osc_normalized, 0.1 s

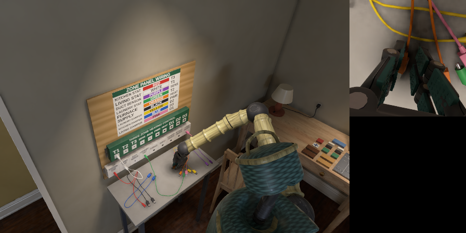R 750 12 30, 26 5 -96, -94 -20 -27, 20. Camera -235 454 1332, 72 -29 -63, -34 -94 5

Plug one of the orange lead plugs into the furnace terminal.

[-0.001, 0.000, 0.006, 0.000, 0.000, 0.000, 0.66]
